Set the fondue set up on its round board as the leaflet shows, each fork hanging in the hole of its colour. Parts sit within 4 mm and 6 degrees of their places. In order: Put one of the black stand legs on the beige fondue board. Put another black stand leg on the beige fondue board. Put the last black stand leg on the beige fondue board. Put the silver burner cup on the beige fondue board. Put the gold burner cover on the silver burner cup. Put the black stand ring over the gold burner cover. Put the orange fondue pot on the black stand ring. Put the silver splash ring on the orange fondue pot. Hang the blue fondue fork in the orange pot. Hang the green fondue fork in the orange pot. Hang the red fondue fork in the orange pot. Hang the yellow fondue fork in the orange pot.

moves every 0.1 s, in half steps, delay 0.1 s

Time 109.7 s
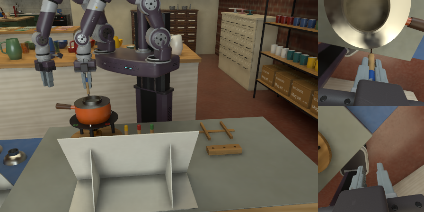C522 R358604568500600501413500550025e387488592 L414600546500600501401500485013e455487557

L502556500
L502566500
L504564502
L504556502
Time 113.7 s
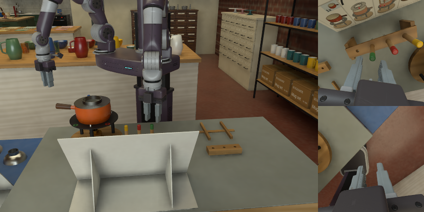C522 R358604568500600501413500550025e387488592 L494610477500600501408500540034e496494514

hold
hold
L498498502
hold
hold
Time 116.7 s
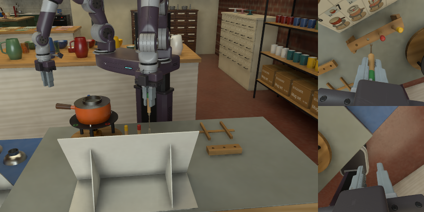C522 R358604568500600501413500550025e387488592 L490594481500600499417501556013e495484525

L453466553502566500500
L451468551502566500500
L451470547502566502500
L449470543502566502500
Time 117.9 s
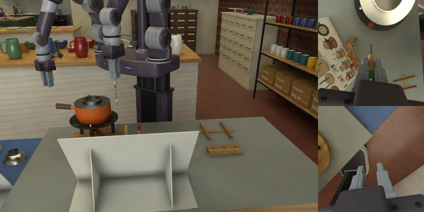C522 R358604568500600501413500550025e387488591 L454574505501600499545500589013e485473548

L434478517502566500500
L432484511500566502500
L432490505500566502500
L434494503500566502500
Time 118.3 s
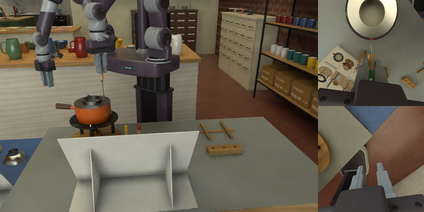C522 R358604568500600501413500550025e387488592 L440570507501600500581500558013e480473548

L434498501500566502500
L434500501500566502500
L434500497500566502500
L434500493500566502500
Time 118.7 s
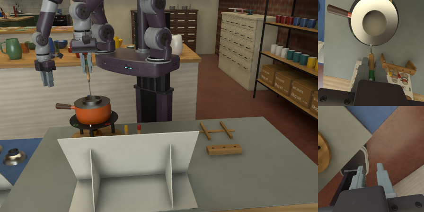C522 R358604568500600501413500550025e387488592 L427570507501600500598499520013e472477545

L434504491500566502500
L436524489500564502500
L444548489500558502500
Re502500500 L464578492500538502500e450538473
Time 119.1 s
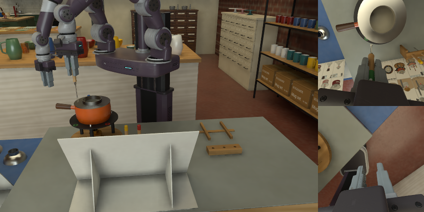C522 R358604568500600501413500550025e387488592 L412574505501600500595499467013e462482541

L486594498500516502500
L500586502
L504564502
L504534502
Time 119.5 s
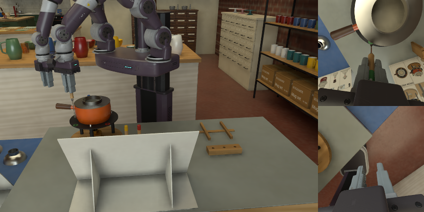C522 R358604568500600501413500550025e387488592 L408591504501600500590499457013e453491536

hold
hold
hold
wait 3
L504498500
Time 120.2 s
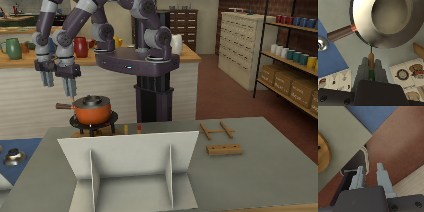C522 R358604568500600501413500550025e387488592 L408594504500600500590500457013e452493535

hold
hold
hold
L500510500
L498520498
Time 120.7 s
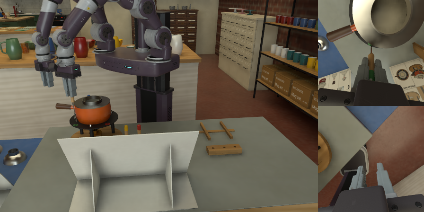C522 R358604568500600501413500550025e387488592 L408594504500600500590500457013e452493535

L500524498
L502520500
hold
hold
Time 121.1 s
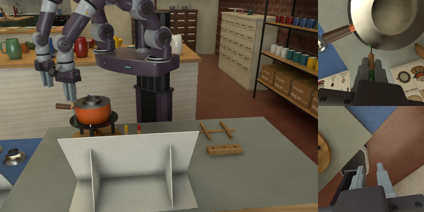C522 R358604568500600501413500550025e387488592 L408599504500600500590500457013e450496534

L502498500
hold
L502502500
L502518502
L502538502
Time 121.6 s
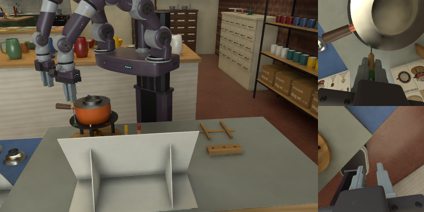C522 R358604568500600501413500550025e387488592 L408600503500600500590500457013e450496534

L502556502
L502566502
L504566502
L504558500
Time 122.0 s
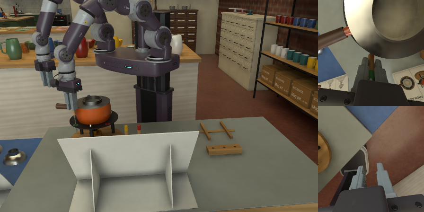C522 R358604568500600501413500550025e387488592 L408611504501600500590500457013e446503531

L504542502
L502526502500500502512
L502510502
hold
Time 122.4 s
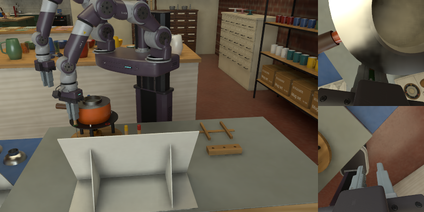C522 R358604568500600501413500550025e387488592 L408621504500600500590500456013e444509529

hold
hold
L502500500
hold
hold
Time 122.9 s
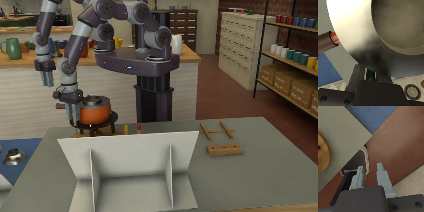C522 R358604568500600501413500550025e387488592 L408621504500600500590500457025e444510529

hold
L502472502
L502444500
L504418500
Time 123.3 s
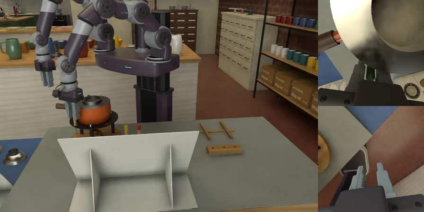C522 R358604568500600501413500550025e387488592 L408618504500600500590500457025e444508529

L512408498500496498500
L538424486500484498500
L566454473500474500500
L582482467500466500500
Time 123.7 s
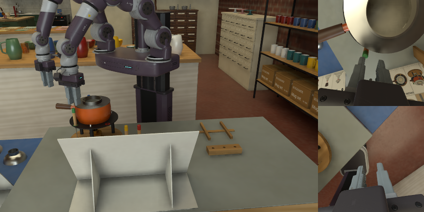C522 R358604568500600501413500550025e387488592 L413602502500600500593500463025e451497532

L586498465500464498509
L588504465500464498500
L588504465500464498500
L588504467500464500500
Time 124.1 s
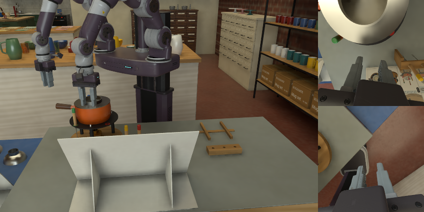C522 R358604568500600501413500550025e387488592 L431601494500600500599500488034e461492529

L586504467500464500500
L588504465500464498500
L588506465500464498500
L588506465500464498500
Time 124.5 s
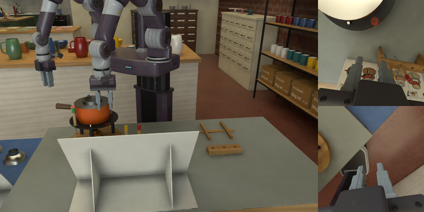C522 R358604568500600501413500550025e387488592 L449602487499600500599501515034e470490524

L586504465500464498500
L586504467498464498500
L588506467498464498500
L586506467500464498500
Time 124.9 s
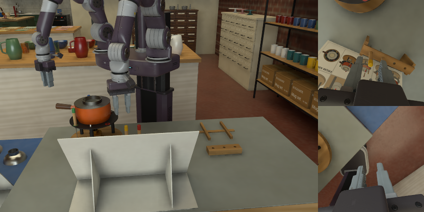C522 R358604568500600501413500550025e387488592 L466604480499600500592501540034e480490519

L582510469500466498500
L558526477498476498500
L532536490498486498500
L512526498
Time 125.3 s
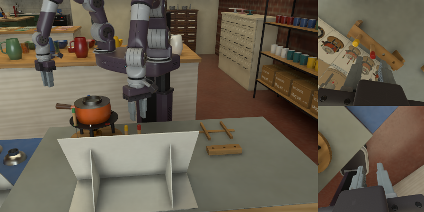C522 R358604568500600501413500550025e387488592 L480608474499600500581500558034e488493514

hold
L502500502
L502498502500500500500
hold
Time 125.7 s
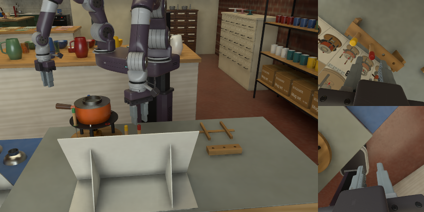C522 R358604568500600501413500550025e387488592 L481610474500600500581500559034e488495512

hold
L500520504
L500540506
L500554506
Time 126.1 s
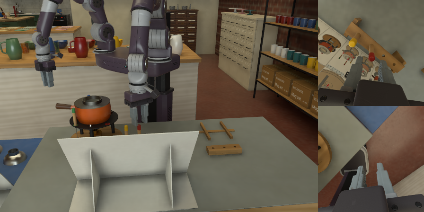C522 R358604568500600501413500550025e387488592 L481613474500600500581500559034e488496511

L500556504
L500552502
L500542502
L502524502
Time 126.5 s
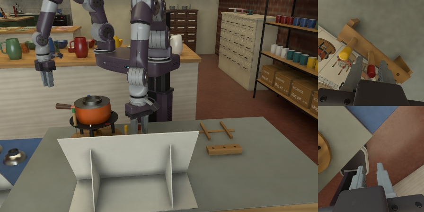C522 R358604568500600501413500550025e387488592 L481625474500600500581500559034e487505506

hold
L500498502
L500498502500498500466
hold
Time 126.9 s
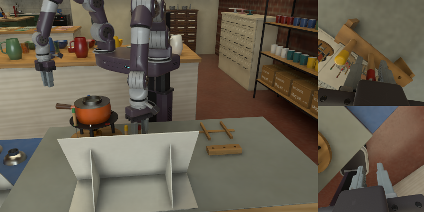C522 R358604568500600501413500550025e387488592 L481627474500600500580500559033e487507505

hold
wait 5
L500498504
hold
hold
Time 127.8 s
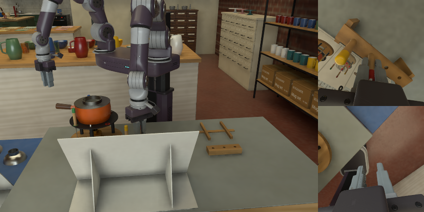C522 R358604568500600501413500550025e387488592 L481627474500600500580500560013e487507505

L500498502
hold
L500494502
L500470502
L500442502
L500416502
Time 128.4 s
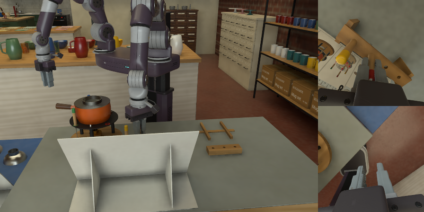C522 R358604568500600501413500550025e387488592 L481625474500600500580500560013e487505506

L500398504
L496390506
L486398514502502500500
L460424536
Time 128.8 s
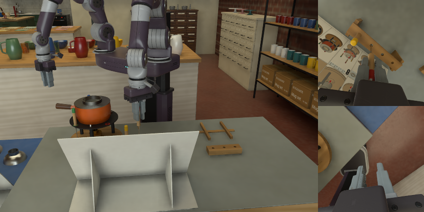C522 R358604568500600501413500550025e387488592 L481607475500600499580501560013e489491516

L435454559502502500500
L421472571
L419480573502504500500
L419484575
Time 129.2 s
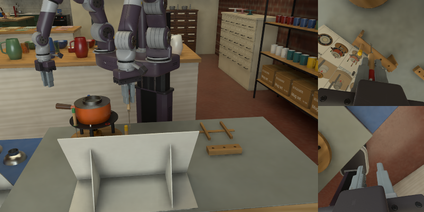C522 R358604568500600501413500550025e387488592 L468593485500600499581500559013e484483527

L419486575
L419488575500502502500
L425492571500504502500
L447512551
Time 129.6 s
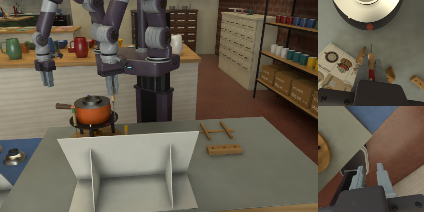C522 R358604568500600501413500550025e387488592 L451590500501600499582500557013e476479537

L470530528
L488526512
hold
hold
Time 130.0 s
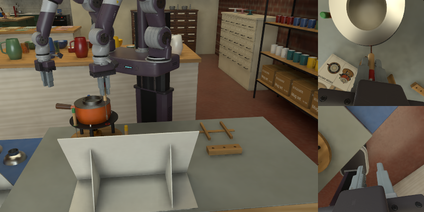C522 R358604568500600501413500550025e387488592 L443594507501600500583500556013e471481538

hold
hold
hold
L504510496
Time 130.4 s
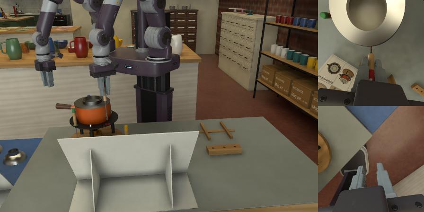C522 R358604568500600501413500550025e387488592 L443594507500600500583500556013e471481538

L506520492
L506524494
L504522500
L502512502
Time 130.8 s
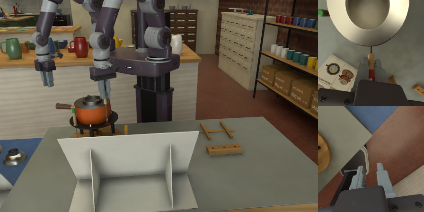C522 R358604568500600501413500550025e387488592 L443598506500600500583500556013e470483536

hold
L502498502
hold
hold
hold
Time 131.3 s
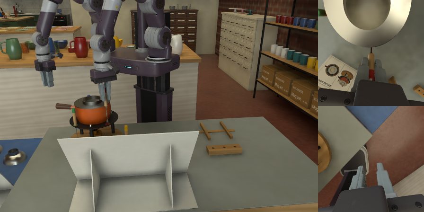C522 R358604568500600501413500550025e387488592 L443600506500600500583500556013e469484535

hold
L502498500
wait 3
L502520502
L502542502
L500558500
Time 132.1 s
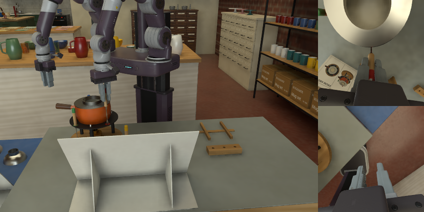C522 R358604568500600501413500550025e387488592 L444601506500600500583500556013e468485534

L500564500
L502564502500500502500
L502558502
L502542502
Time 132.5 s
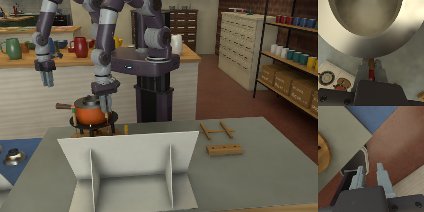C522 R358604568500600501413500550025e387488592 L443615506500600500583499556013e463494528

L502526502498500500512
L502510502
L502502502
hold
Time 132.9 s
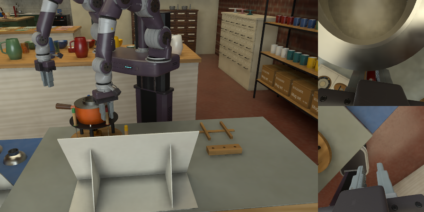C522 R358604568500600501413500550025e387488592 L443622506500600500583500556025e460499525

hold
hold
L502472502
L502440500
L504414498500492500500
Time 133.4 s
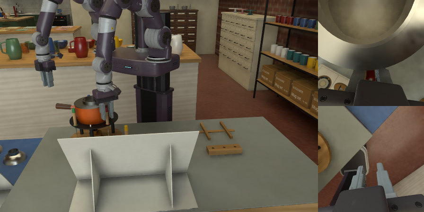C522 R358604568500600501413500550025e387488592 L444621506500600500583500556025e461498526

L506408494502482500500
L514430486502464500500
L520462478500444500500
L522484472500436500500
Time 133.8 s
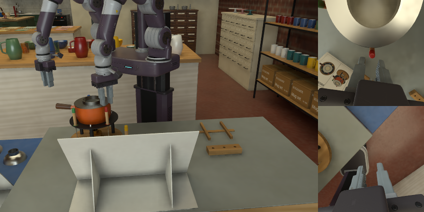C522 R358604568500600501413500550025e387488592 L445603504500600500574500567025e469486533

L522496472500434498509
L524500474500434498500
L524502474500434500500
L524502474500436500500
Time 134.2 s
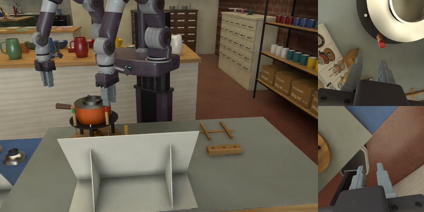C522 R358604568500600501413500550025e387488592 L449601498500600500534500594034e472486530

L524502474500436500500
L522502474500436500500
L522502474498436500500
L522502474498436498500
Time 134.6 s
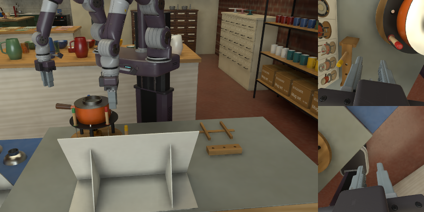C522 R358604568500600501413500550025e387488592 L454602492500600501486499599034e474487526

L524502476500436498500
L524502476500436500500
L522502474500434500500
L522502474500434500500
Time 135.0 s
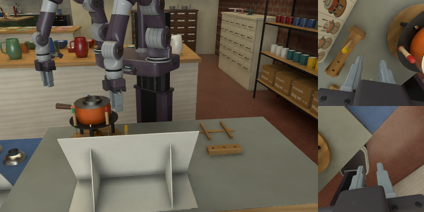C522 R358604568500600501413500550025e387488592 L458603487500600500447500585034e477489523

L522502474498436500500
L522502474498436500500
L522504474500436500500
L524506474500436498500
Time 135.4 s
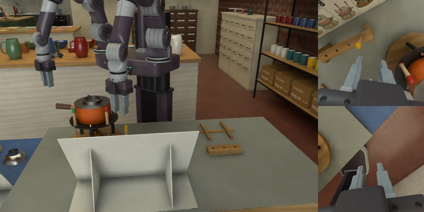C522 R358604568500600501413500550025e387488592 L463604481500600500411500545034e479491519

L522512476500438498500
L516524484498454500500
L510532490498470500500
L506522496
